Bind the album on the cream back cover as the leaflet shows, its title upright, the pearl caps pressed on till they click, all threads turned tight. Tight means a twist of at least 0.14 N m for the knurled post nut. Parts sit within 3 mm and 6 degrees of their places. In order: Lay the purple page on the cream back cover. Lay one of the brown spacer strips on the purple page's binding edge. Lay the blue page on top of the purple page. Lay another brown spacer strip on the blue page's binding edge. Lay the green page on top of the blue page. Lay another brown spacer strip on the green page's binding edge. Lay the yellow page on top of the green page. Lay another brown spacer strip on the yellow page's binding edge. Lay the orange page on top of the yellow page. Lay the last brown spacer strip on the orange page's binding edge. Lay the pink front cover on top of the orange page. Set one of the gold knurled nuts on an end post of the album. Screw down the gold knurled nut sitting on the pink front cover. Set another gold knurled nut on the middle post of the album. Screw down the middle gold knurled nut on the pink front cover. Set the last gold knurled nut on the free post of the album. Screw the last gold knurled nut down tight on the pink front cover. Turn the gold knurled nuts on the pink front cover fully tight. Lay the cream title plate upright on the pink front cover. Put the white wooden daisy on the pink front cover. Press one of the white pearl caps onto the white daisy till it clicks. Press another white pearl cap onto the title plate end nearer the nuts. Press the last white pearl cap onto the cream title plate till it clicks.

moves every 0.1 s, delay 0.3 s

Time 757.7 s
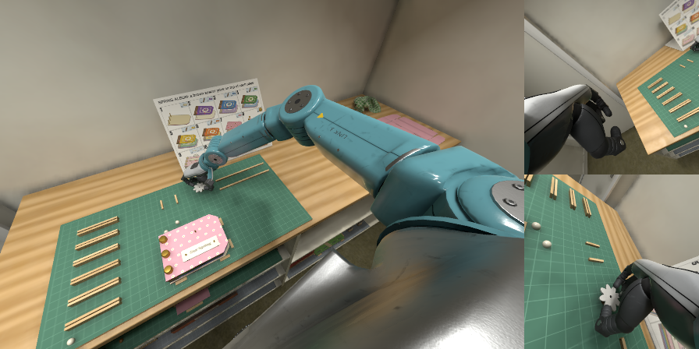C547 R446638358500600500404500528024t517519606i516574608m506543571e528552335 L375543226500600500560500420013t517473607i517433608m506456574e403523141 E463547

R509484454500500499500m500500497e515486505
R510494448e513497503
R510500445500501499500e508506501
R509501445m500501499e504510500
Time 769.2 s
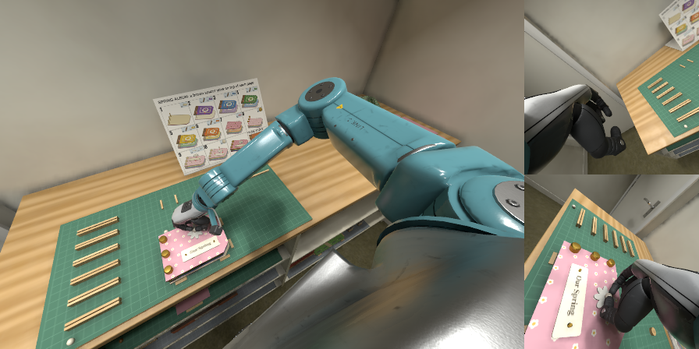C547 R454632313501600501400501503001t518535606i519557608m507545563e537549338 L375542226500600500560500420013t517473607i517433608m506456574e403523141 E463547

R500506500t500508496
R500508500
R501509500
R501509500
hold
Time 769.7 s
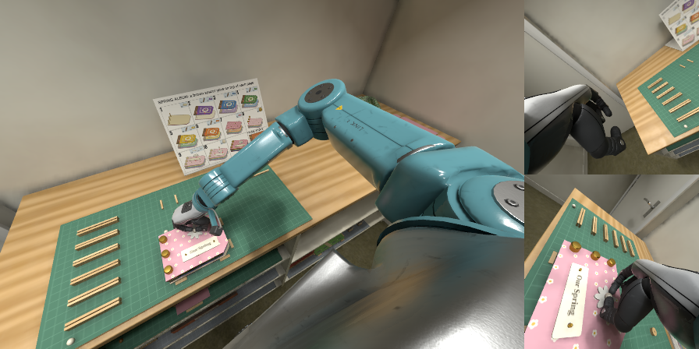C547 R454633313501600501400501503001t518534606i520556608m507545563e537550338 L375542226500600500560500420013t517473607i517433608m506456574e403523141 E463547

hold
hold
R501505500
R501503500
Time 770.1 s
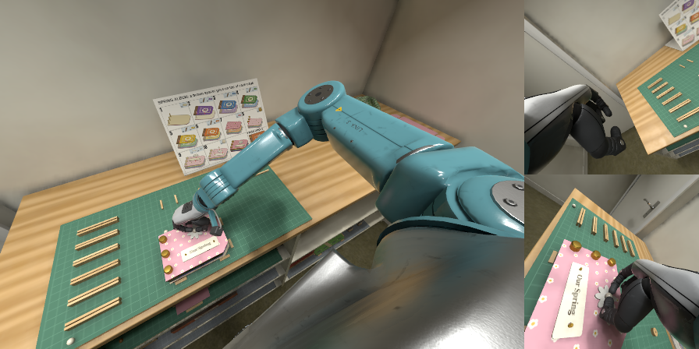C547 R454633313500600501400500503002t518534606i520556607m507545563e537550338 L375542226500600500560500420013t517473607i517433608m506456574e403523142 E463547

R501500500
R501498499
hold
hold
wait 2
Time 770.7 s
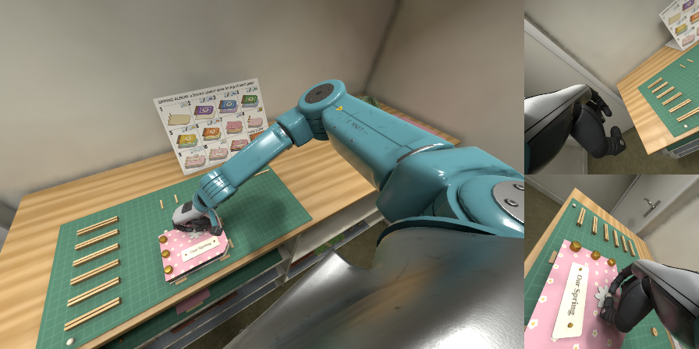C547 R454633313501600501400501503001t518534607i520556608m507545563e537550338 L375542226500600500560500420013t517473607i517433608m506456574e403523141 E463547

hold
Rt500505498i500495498
Rt500499500i500499500
Ri500501500
Rt500498500i500502500
Rt500497500i500503500
R500500501t500496500i500503500
Rt500498500i499504500m500499505
Rm500498507
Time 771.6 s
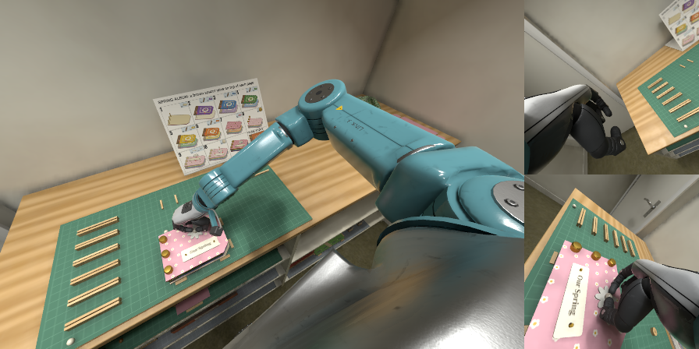C547 R454632313501600501400501503003t518533607i520558608m507545563e537550338 L375542226500600500560500420013t517473607i517433608m506456574e403523141 E463547

R500498500t500501500i499502500m500499507
R500495500i499501499m500500506
R500491500
R500486500m500501503e499486501
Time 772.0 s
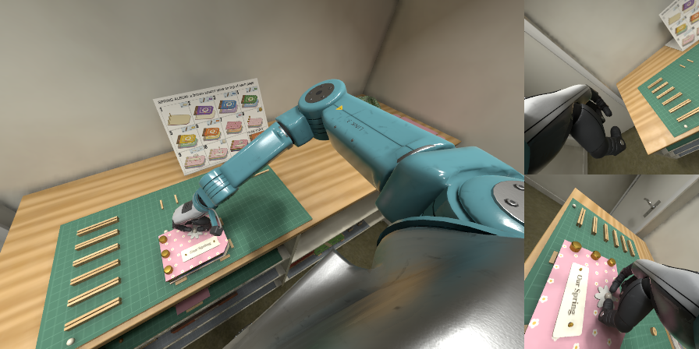C547 R454632313501600501400501503007t518530607i519562608m507543569e537550338 L375542226500600500560500420013t517473607i517433608m506456574e403523141 E463547

R500487500e500486501
Re499493500
R500499500
R500500500
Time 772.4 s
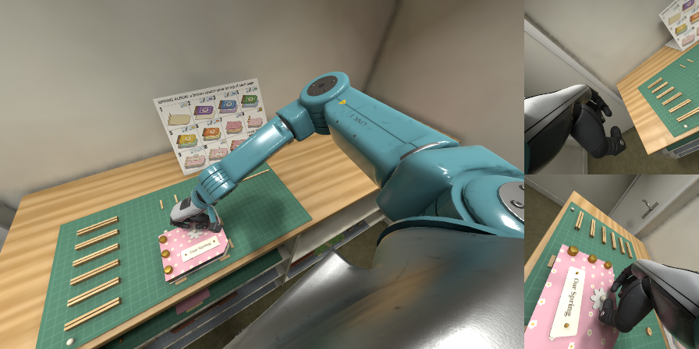C547 R454629313501600501400501503007t518531607i518563608m507543573e537547338 L375542226500600500560500420013t517473607i517433608m506456574e403523141 E463547

hold
R494501501500498500500
R482503502500494500500
R470504503499491500500
R459504505499488500500e458489486
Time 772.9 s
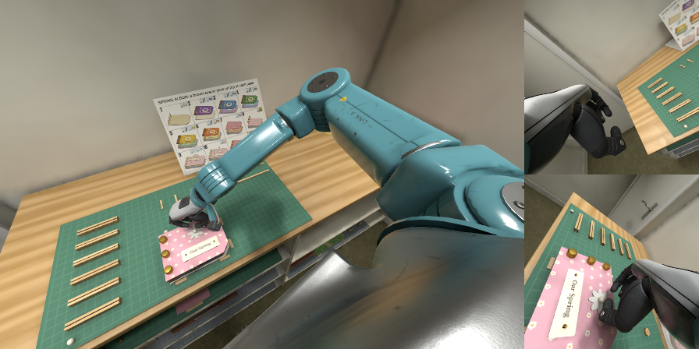C547 R454627313501600501400501503007t518531607i518563608m507544574e537545338 L375543226500600500560500420013t517473607i517433608m506456574e403523141 E463547

R454506506500487501500e457501483
R454510506500488501500e465521482
R466515504500490501500e479533486
R483519502499494501500e489529490
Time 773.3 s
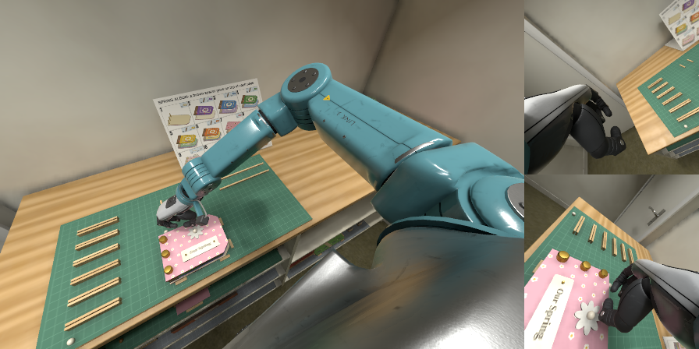C547 R443629314502600500400502491007t518531607i518563608m507544574e525542335 L375543226500600500560500420013t517473607i517433608m506456574e403523141 E463547

R496518501e496518495
R499509500e500508498
hold
hold
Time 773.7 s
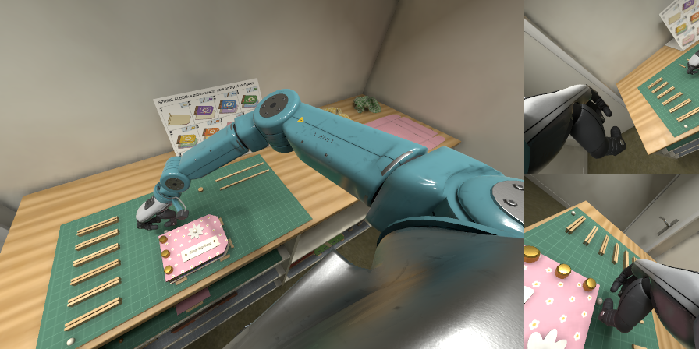C547 R429633316500600500403500477007t518531607i518563608m507544574e514552328 L375543226500600500560500420013t517473607i517433608m506456574e403523141 E463547

hold
hold
R501506500
R501511499
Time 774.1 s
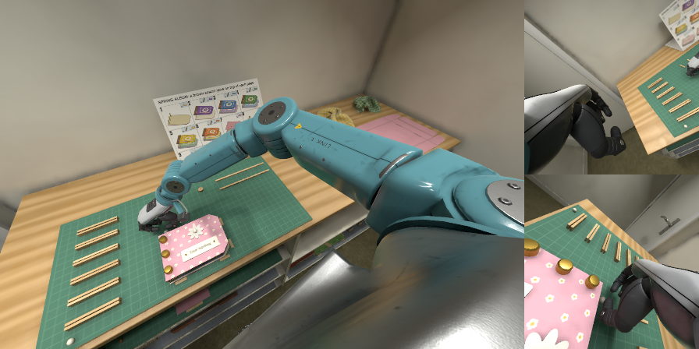C547 R428637316500600500403500477007t518531607i518563608m507544574e514554328 L375542226500600500560500420013t517473607i517433608m506456574e403523141 E463547

R500513499
R499510500
R500506500
hold
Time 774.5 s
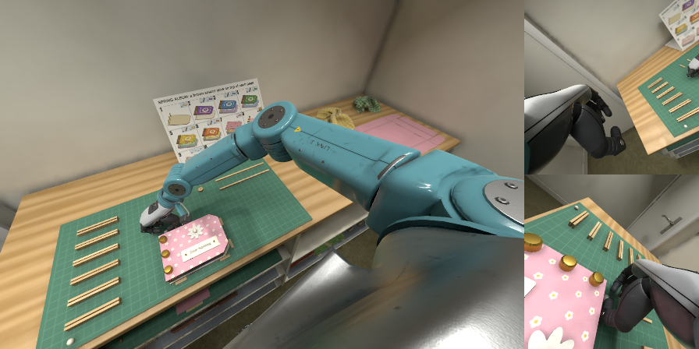C547 R428640316500600500403500477007t518531607i518563608m507544574e514556327 L375542226500600500560500420013t517473607i517433608m506456574e403523141 E463547

hold
Rt500503499i500498500
Rt500505499i500495500
Rt500505500
Ri501495500
Ri501495500
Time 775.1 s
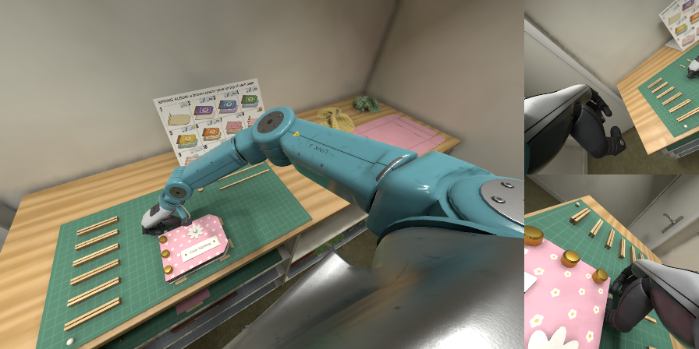C547 R428642316500600500403500477006t518532607i518562608m507544574e513558327 L375542226500600500560500420013t517473607i517433608m506456574e403523141 E463547

Rt500498499i500499499
Rt500501497i500497497m500500498
Rt500504497i500496497m500500497
R500499500m500500497
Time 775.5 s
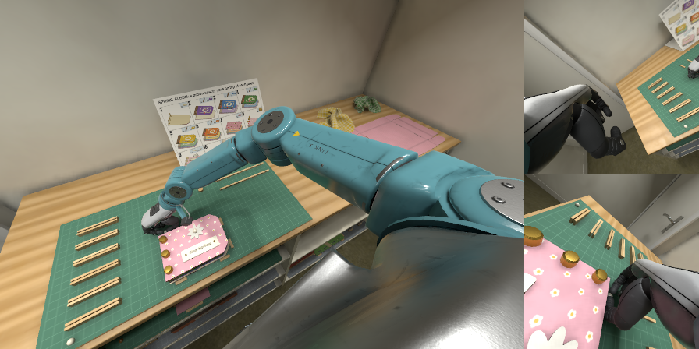C547 R428642316500600500403500477001t518535607i519558609m507544574e513558327 L375542226500600500560500420013t517473607i517433608m506456574e403523141 E463547

R500492500t500506498i501495498m500500497
R500484500m500500497
R500477500i501494498m500500497
R502475498i501494497m500500497
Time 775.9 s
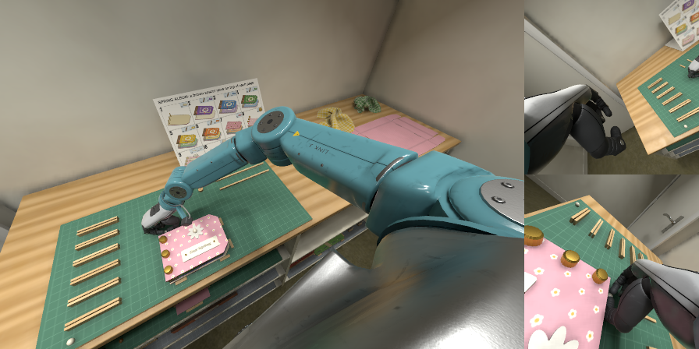C547 R428642316500600500403500477001t518534606i518557607m507544571e513558327 L375542226500600500560500420013t517473607i517433608m506456574e403523141 E463547

R510473491500503500500
R521475482500507499500m500500497e512464510
R529484475500509499500e517476510
R533495472500511499500m500500497
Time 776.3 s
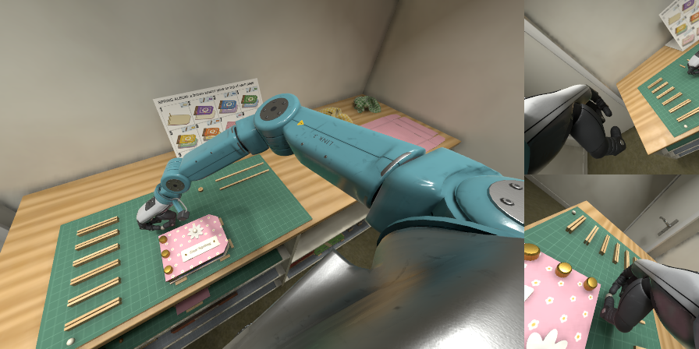C547 R429633316500600500403500477001t518535606i518557608m507544568e515552329 L375542226500600500560500420013t517473607i517433608m506456574e403523141 E463547

R534500470500511499500
R535502469500512500500
R528505475500510500500
R517511485500506500500
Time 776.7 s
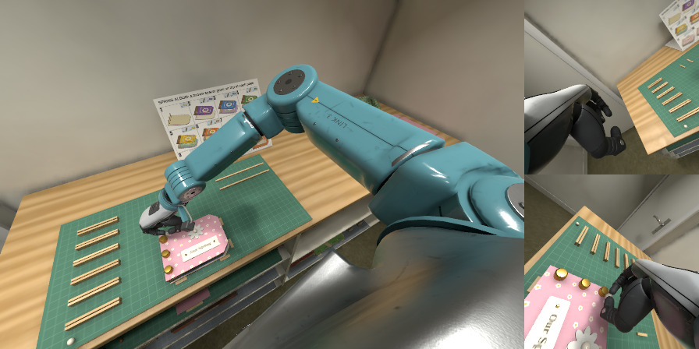C547 R440626306501600501401501489001t518535606i518557608m507544564e522543334 L375543226500600500560500420013t517473607i517433608m506456574e403523141 E463547

R507511493500503499500
R502506498
hold
hold
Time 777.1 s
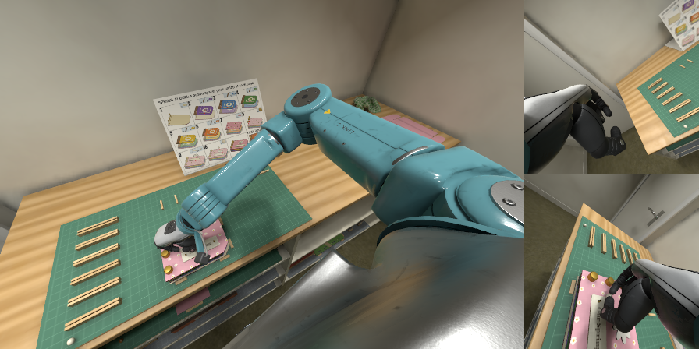C547 R451629296501600501400501503001t518535606i518557608m507544563e530552336 L375543226500600500560500420013t517473607i517433608m506456574e403523141 E463547

hold
R500503500
R501505499
R501505499
R500505500
